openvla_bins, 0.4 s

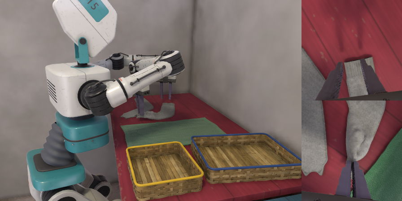R -53 67 1205, 7 93 35, 64 23 -74, 5. L 103 -25 1477, 3 87 48, 98 5 -16, 42. Base. Camera 474, 0 -95 -30

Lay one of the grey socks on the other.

118 130 119 127 127 131 13 135 135 124 129 125 127 83 128 128 128
